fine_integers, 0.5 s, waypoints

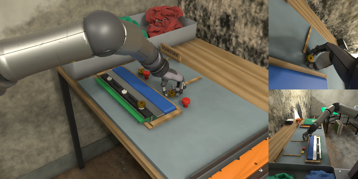R 610 -178 33, 0 0 -100, 94 -35 0, 22, tips 12 20 104, 20 55 105, 5 55 105, -9 34 55. Base. Camera 85 -756 582, 44 69 -57, 83 -55 -3
60998,-17811,3260,-25753,-17954,-23,2248,1223,2007,10438,2046,5486,10507,547,5545,10518,-854,3366,5507,0,0,0

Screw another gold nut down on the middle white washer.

61046,-17785,5142,-25754,-17950,-22,497,1338,3032,10196,1885,5118,10390,456,5001,10350,-854,3367,5180,-13,11,-2
